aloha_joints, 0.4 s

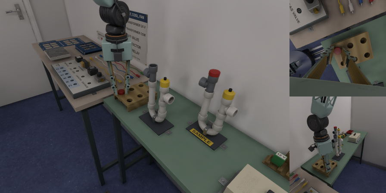R joints -9 55 96 0 30 -51, 847 130 67, 0 0 -100, 87 -50 0, 32. Torso joints 225. Camera 512 -493 517, 50 65 -58, 79 -61 1
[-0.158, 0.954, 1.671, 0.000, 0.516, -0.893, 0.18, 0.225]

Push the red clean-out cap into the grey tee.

[-0.157, 0.884, 1.681, -0.002, 0.572, -0.873, 0.11, 0.225]
